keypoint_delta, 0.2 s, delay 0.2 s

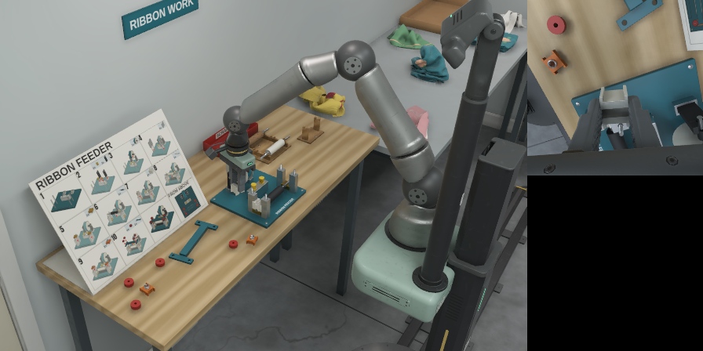R -65 1031 1397, -1 100 0, -65 -1 76, 25. Base. Camera 1174, 1 58 81, 100 -1 0

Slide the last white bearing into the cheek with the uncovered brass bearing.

R577475579473500494528501503
